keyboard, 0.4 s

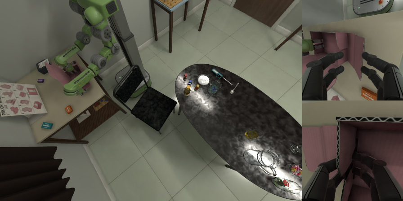R -987 1076 776, -18 97 19, 63 26 -73, 0, tips 18 -7 146, 18 5 144, -18 4 144, -18 -7 146. L -766 955 500, -33 83 45, 48 56 -67, 39, tips 19 27 147, 18 -28 146, -18 -27 147, -18 27 147. Base. Camera 1092, -12 93 34, 99 13 0

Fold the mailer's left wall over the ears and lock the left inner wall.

L> d26 f47 s36 i2 j1
